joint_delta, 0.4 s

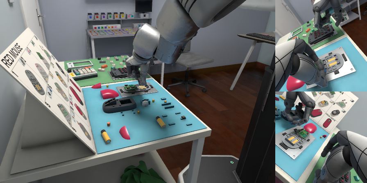R joints 10 53 -55 125 7 -46 47, 476 -174 58, 11 12 -99, 85 50 16, 21, tips 15 25 122, 17 77 124, 7 47 81, -11 43 72. L joints 60 43 -101 111 22 -27 57, 492 -1 49, -8 -9 -99, -48 88 -5, 0, tips 18 -43 123, 20 -60 124, 7 -47 76, -11 -44 67. Torso joints 847. Base. Camera 495 720 363, 1 -90 -44, -100 -1 0

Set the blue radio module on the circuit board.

R500500500501500500500499t500500500i500500500m500500500r499500500 L529427496406539524500500t501495498i501504498m500500500r500500500 B500500500
